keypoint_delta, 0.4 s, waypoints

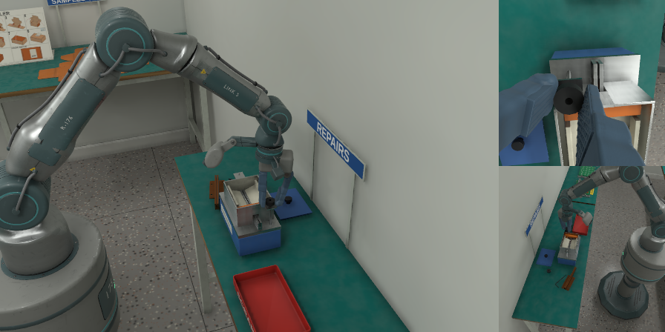R 17 741 1014, -8 100 0, -100 -8 4, 24. Base. Camera 898, -2 53 85, 100 3 0

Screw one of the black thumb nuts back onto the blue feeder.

R502500502489500484529501542
